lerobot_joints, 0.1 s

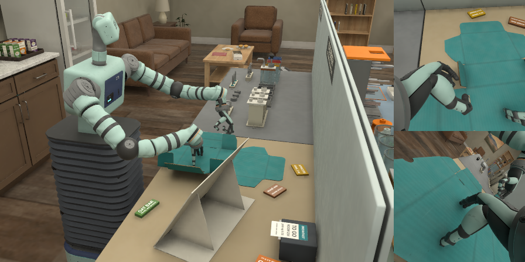R joints 54 26 -45 77 99 -78 -26, 505 -18 12, 1 3 -100, 2 100 3, 81, tips 13 -10 103, 18 89 104, 3 90 105. L joints 52 37 -29 76 89 -90 89, 591 152 77, -27 -64 -72, -83 -23 51, 26, tips 13 -11 91, 14 -62 91, 5 -37 63. Torso joints 228. Base. Camera 910 -1548 878, -23 88 -41, 97 25 -1
{"right_j1.pos": 53.9, "right_j2.pos": 26.2, "right_j3.pos": -44.6, "right_j4.pos": 77.0, "right_j5.pos": 98.6, "right_j6.pos": -77.7, "right_j7.pos": -26.2, "right_grip.pos": 100, "right_thumb_x.pos": 13.2, "right_thumb_y.pos": -9.9, "right_thumb_z.pos": 103.0, "right_index_x.pos": 18.0, "right_index_y.pos": 89.4, "right_index_z.pos": 104.1, "right_middle_x.pos": 3.1, "right_middle_y.pos": 90.4, "right_middle_z.pos": 104.6, "left_j1.pos": 52.2, "left_j2.pos": 37.0, "left_j3.pos": -28.7, "left_j4.pos": 76.1, "left_j5.pos": 89.1, "left_j6.pos": -89.7, "left_j7.pos": 89.2, "left_grip.pos": 32, "left_thumb_x.pos": 13.3, "left_thumb_y.pos": -11.0, "left_thumb_z.pos": 90.9, "left_index_x.pos": 13.9, "left_index_y.pos": -61.7, "left_index_z.pos": 91.4, "left_middle_x.pos": 5.0, "left_middle_y.pos": -36.9, "left_middle_z.pos": 62.7, "t1.pos": 227.9, "forward.pos": 0.0, "left.pos": 0.0, "turn_left.pos": 0.0}

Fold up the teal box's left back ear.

{"right_j1.pos": 54.2, "right_j2.pos": 25.0, "right_j3.pos": -45.7, "right_j4.pos": 74.7, "right_j5.pos": 97.9, "right_j6.pos": -78.0, "right_j7.pos": -26.7, "right_grip.pos": 100, "right_thumb_x.pos": 12.2, "right_thumb_y.pos": -3.9, "right_thumb_z.pos": 104.0, "right_index_x.pos": 17.9, "right_index_y.pos": 89.6, "right_index_z.pos": 104.4, "right_middle_x.pos": 3.2, "right_middle_y.pos": 93.4, "right_middle_z.pos": 105.3, "left_j1.pos": 55.5, "left_j2.pos": 34.0, "left_j3.pos": -32.0, "left_j4.pos": 75.8, "left_j5.pos": 86.9, "left_j6.pos": -91.3, "left_j7.pos": 93.9, "left_grip.pos": 35, "left_thumb_x.pos": 13.4, "left_thumb_y.pos": -11.0, "left_thumb_z.pos": 90.9, "left_index_x.pos": 13.3, "left_index_y.pos": -65.8, "left_index_z.pos": 93.0, "left_middle_x.pos": 4.9, "left_middle_y.pos": -36.9, "left_middle_z.pos": 62.8, "t1.pos": 226.9, "forward.pos": 0.1, "left.pos": 0.1, "turn_left.pos": 0.0}
